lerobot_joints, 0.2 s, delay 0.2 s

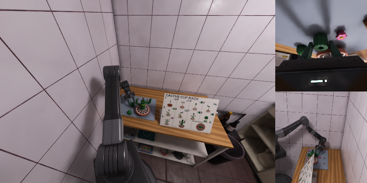R joints 19 71 61 -16 77 -23, 526 -293 802, -52 -10 -85, 19 -98 -1, 49. Torso joints 491. Camera -92 -40 1542, 68 -35 -65, -45 -89 0
{"j1.pos": 19.4, "j2.pos": 71.3, "j3.pos": 60.6, "j4.pos": -15.7, "j5.pos": 77.0, "j6.pos": -22.8, "grip.pos": 44, "t1.pos": 491.1}

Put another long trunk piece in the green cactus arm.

{"j1.pos": 19.4, "j2.pos": 70.8, "j3.pos": 60.6, "j4.pos": -15.6, "j5.pos": 77.5, "j6.pos": -23.0, "grip.pos": 1, "t1.pos": 491.3}
